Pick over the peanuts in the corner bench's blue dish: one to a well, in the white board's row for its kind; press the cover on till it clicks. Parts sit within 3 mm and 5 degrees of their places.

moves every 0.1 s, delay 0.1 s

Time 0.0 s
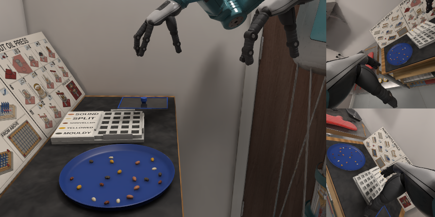C521 R499536462500600500408500462096t515488623i521606624m504606625e563514526 L552526391500600500592500538096t515512623i521394624m504394625e605481333

hold
B502502499
B509508495
B517517491
B526525486
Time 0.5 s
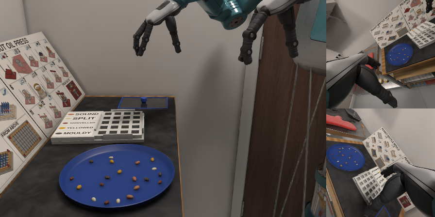C521 R499536461500600500407500463096t515488623i521606624m504606625e563513525 L551526389500600500593500537096t515512623i521394624m504394625e603481331

B533532483
B539537480
B543541477
B546543475
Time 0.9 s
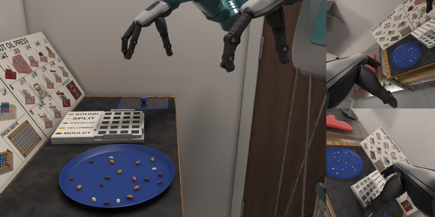C521 R491536449500600500405500468096t515488623i521606624m504606625e559514511 L539526375500600500595500532096t515512623i521394624m504394625e590481316

B547543475
B546543476
B543541478
B539537480
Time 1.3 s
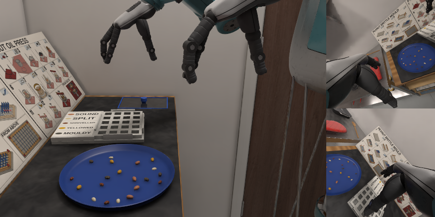C521 R479537435500600500403500475096t515488623i521606624m504606625e552514492 L522527357500600500597500525096t515512623i521394624m504394625e568481295

B534531482
B527525485
B518518490
B510510495
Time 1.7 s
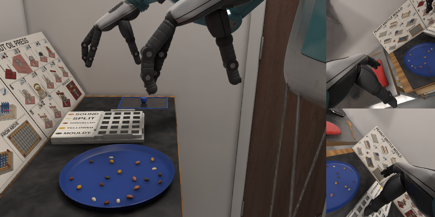C521 R471537425500600500402500480096t515488623i521606624m504606625e546514477 L509527345500600500598500520096t515512623i521394624m504394625e551481280

hold
hold
hold
hold
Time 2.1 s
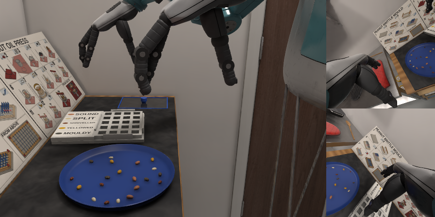C521 R470536425500600500402500481096t515488623i521606624m504606625e545513475 L508526345500600500598500519096t515512623i521394624m504394625e548481277

hold
hold
hold
hold
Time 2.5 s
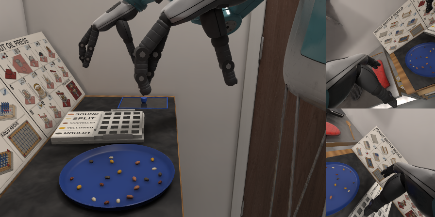C521 R470536425500600500402500481096t515488623i521606624m504606625e545514475 L508526344500600500598500519096t515512623i521394624m504394625e549481277

Ri499500500m500495500
Ri497500500m500471496
Ri495500500m501446477
Ri495500500m502447460
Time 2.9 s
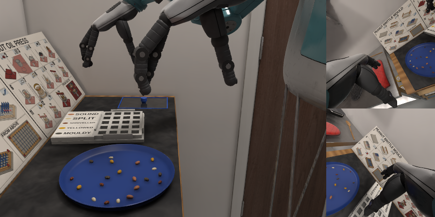C521 R470536425500600500402500481094t515488623i519606624m504588624e545514475 L508526344500600500598500519096t515512623i521394624m504394625e548481277

Rm502468455
hold
Rm500499489
Rm500499496
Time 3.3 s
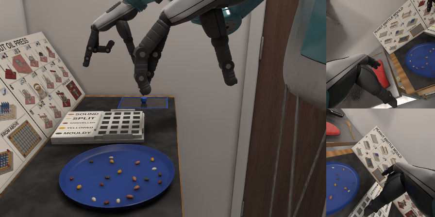C521 R470536425500600500402500481072t515488623i515605624m506544577e545514475 L508526344500600500598500519096t515512623i521394624m504394625e548481277

hold
hold
R501497497500501500500t500502501i500492502 L500495494
R502494493500502500500t500507502i500487502 L500489487
R503489486500503501500t500512501i500484497 L500479476
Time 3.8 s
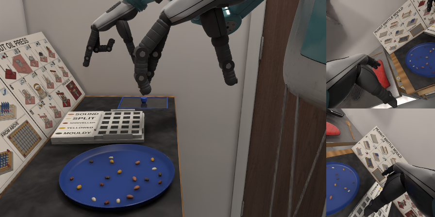C521 R470536424500600500402500481071t515488623i515604624m506543574e545514475 L508526344500600500598500519096t515512623i521394624m504394625e549481277

R504485480500504502500t500512501i500488494 L500471467
R505483478500505501500t500510500i500490487 L500467461
R505483478500505501500i501489485 L500467461
R505483478500505501500t500502497i501489489 L499467462
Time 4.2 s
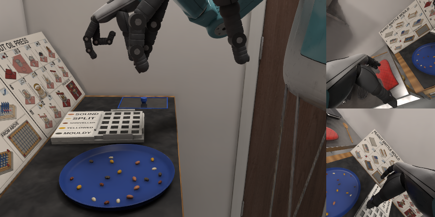C521 R472530417498600500401498487047t515502626i515584619m506543574e541514469 L508515331500600500598500519096t515512623i521394624m504394625e556475266

R505484478500505501500t500505493i501490495 L499467462e526478477
R505483478500505501500t501510486i501491499 L499467461
R505483478500505501500t501511484i501492500 L499466461
R506483478500505501500t501510488 L500467462
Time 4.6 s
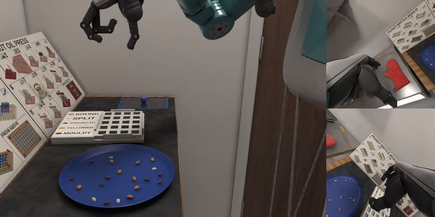C521 R474523408497600500400497494033t516509619i517571608m506543574e536514460 L507501315500600500598500519096t515512623i521394624m504394625e567466256

R505484479500505501500t501509494i501495500 L500468464
R504488484500504501500t501509498 L500476472
R502492490t501511499 L499484482
Rt500505500 L499493492
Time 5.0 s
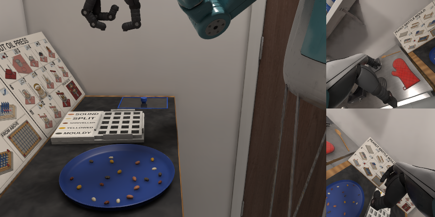C521 R476517399495600500400495501017t517522607i518564608m506543574e531512451 L507488300500600500598500519096t515512623i521394624m504394625e576461250

Rt500503498i501493497m500500499
Rt500498500i499500500m500501500 L500500500
Rt500503500i499501500
Rt501507498i501496498m500500499
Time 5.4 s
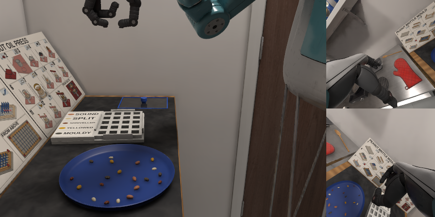C521 R476516398495600500400495502010t517527606i518560606m506543574e530512450 L507486298500600500598500519096t515512623i521394624m504394625e577461250

R500503500t501503500i500501500m500500501e500504499 L500503500e499504500
R500508500e501511496 L500508500e498513500
R500513499i499504502m500500501e501518494 L500514500e496521501
R500518499e501522494 L499518500e495526501
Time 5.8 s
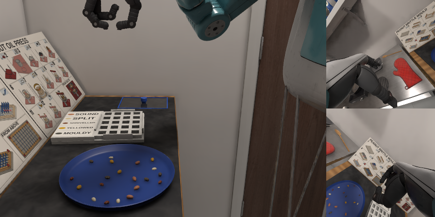C521 R476518398495600500400495502007t518531606i518562607m506544574e530514449 L507487298500600500598500519096t515512623i521394624m504394625e577463250

R500523500e502526496 L499523500e496529501
R499527500e503528496 L500527500e497531500
R500526500e502527496 L500526500e497530500
R500522500e500525497 L500522500e496527500
